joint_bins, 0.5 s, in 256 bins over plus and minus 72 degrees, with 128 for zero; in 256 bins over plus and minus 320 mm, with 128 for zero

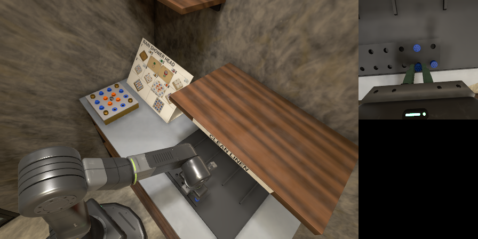R joints 24 23 88 1 65 -14, 456 -239 49, 8 -1 -100, -18 -98 0, 19. Torso joints 290. Base. Camera 216 -278 803, 52 32 -79, 63 -77 10

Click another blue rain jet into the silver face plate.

102 117 129 126 137 155 0 128 128 128 128
